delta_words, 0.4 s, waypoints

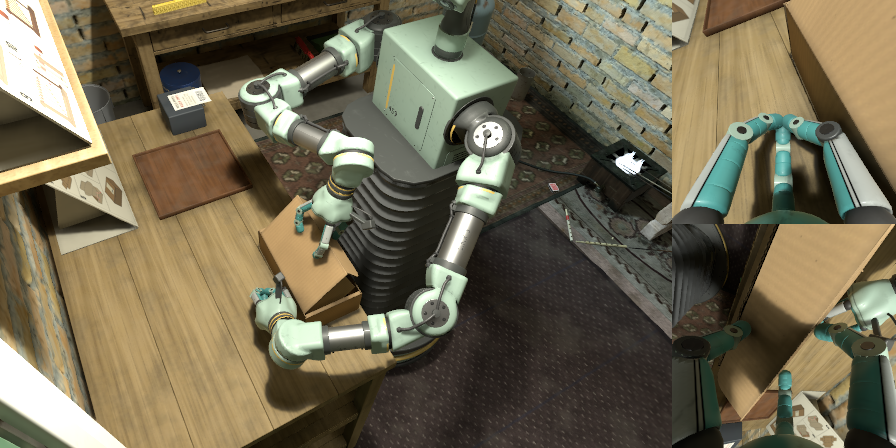R 23 902 646, -26 95 -15, -84 -30 -46, 79, tips 0 -50 146, 39 24 146, -39 24 146. L -96 1030 568, -32 56 77, 83 -23 51, 0, tips 0 6 146, 6 -5 147, -7 -5 147. Base. Camera 1860, 6 79 61, 100 -7 0

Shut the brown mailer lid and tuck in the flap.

R left 5 down 28 near 2 cw 1 tipleft 2 close 22t500506500i496496500m503496500 L left 1 tipaway 0 open 1t500496499i496503497m505503497 B500500500
